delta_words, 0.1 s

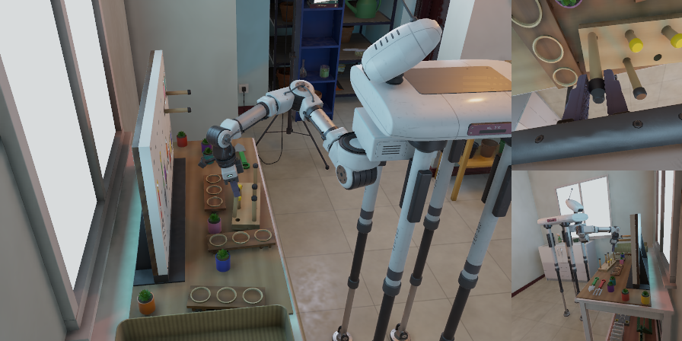R -65 950 1309, 22 97 3, -12 0 99, 20. Base. Camera 1116, 0 55 83, 100 0 0

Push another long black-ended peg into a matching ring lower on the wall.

R up 14 away 3 tipnear 1 tipleft 9 close 19 B500500500
